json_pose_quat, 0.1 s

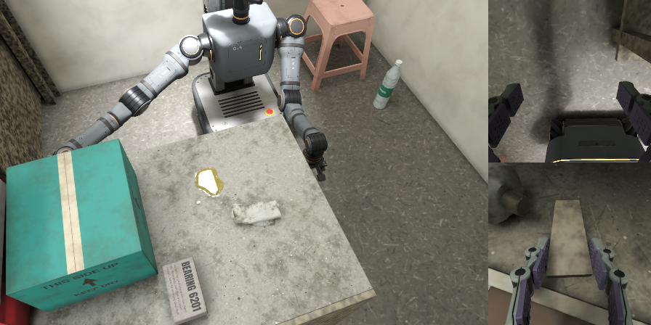R 578 -680 473, 75 23 -62, 30 -95 0, 47. L 596 96 354, 0 0 -100, 0 -100 0, 106. Camera 1212 -388 1590, -52 18 -84, 32 95 1
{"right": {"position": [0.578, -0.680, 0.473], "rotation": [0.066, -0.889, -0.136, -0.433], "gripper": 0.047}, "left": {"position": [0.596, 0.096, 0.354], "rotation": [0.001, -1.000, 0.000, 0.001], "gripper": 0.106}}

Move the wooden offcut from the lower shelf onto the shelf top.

{"right": {"position": [0.577, -0.680, 0.477], "gripper": 0.038}}
